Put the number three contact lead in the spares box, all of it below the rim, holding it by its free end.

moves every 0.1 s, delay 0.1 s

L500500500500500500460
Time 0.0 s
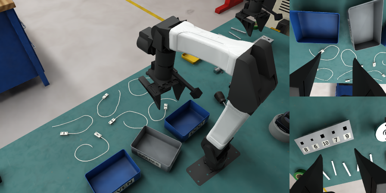C549 R634656483501600497417499445075 L518645367502600498417501445075

L502502509500497500460
L505506522500492500465
L508511537500487501500
L511516548501484502500
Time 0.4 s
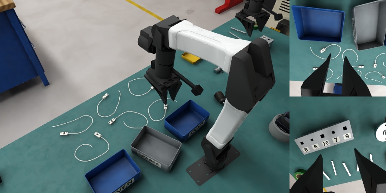C549 R634656483501600497417499445075 L520647372503600498420501439031

L513520553501482502500
L513524553501481501500
L511530549501480501500
L510537544500480501500
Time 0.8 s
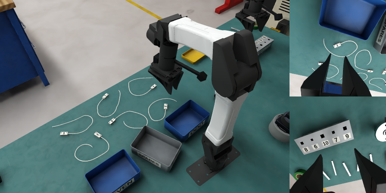C549 R634656483501600497417499445075 L525655391501600499437500423031

L508538534500483501500
L506537523500486501500
L503527511500491501500
L501515505
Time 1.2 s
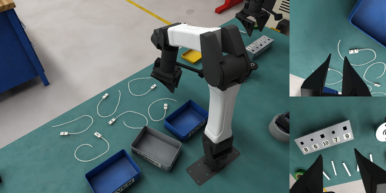C549 R634656483501600497417499445075 L528668402500600500454500411031

hold
hold
L501504499
L499514498
L497524497
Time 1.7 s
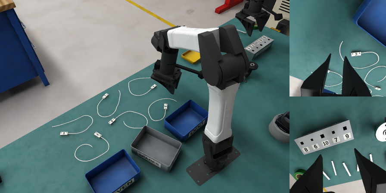C549 R634656483501600497417499445075 L528669403500600501456501410031

L497531497499500500500
L496531497
L496527498
L498521498
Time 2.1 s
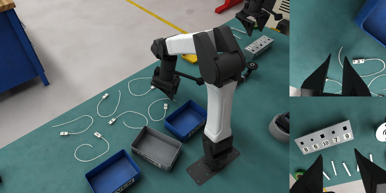C549 R634656483501600497417499445075 L527679402500600500456500410031

L499513499
hold
hold
L498513498499500500469
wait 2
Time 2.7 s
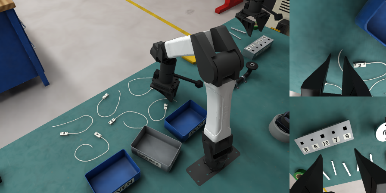C549 R634656483501600497417499445075 L526681402500600500456500410030

hold
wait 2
L500507501501500500500
L500496501502501502500
L500482500504502504500
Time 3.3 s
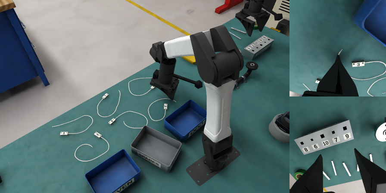C549 R634656483501600497417499445075 L526681402500600499456499410000

L499466499507504507500
L499455498509506509500
L498450497510507511500
L497450496509506511500
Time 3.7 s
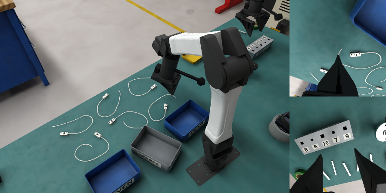C549 R634656483501600497417499445075 L526671401493599507452503412000

L496452495508506510500
L497462495506505508500
L499478496
hold
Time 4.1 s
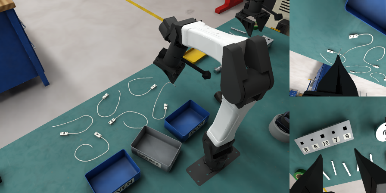C549 R634656483501600497417499445075 L524654400481596520445506417000

hold
hold
hold
L498484497503503504500
L497469493506506507500
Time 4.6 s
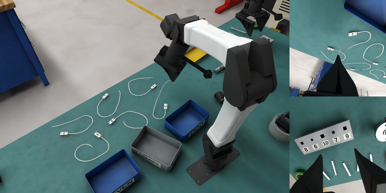C549 R634656483501600497417499445075 L524652399481596520445506417000

L496449489510509511500
L494437485512511514500
L493431484512512515500
L494430482512511515500
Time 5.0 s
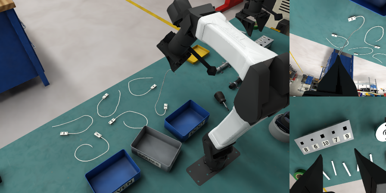C549 R634656483501600497417499445075 L522633396471589536434509425000

L496430477512509516500
L498430469513507517500
L499430461513504517500
L500433456512501517500
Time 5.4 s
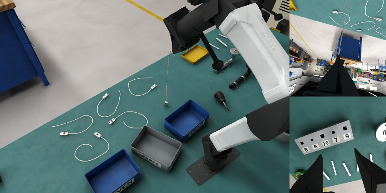C549 R634656483501600497417499445075 L520608387459573554424506435000

L500443454510497515500
L501457454508493513500
L500473454506489509500
L501484454504486506500
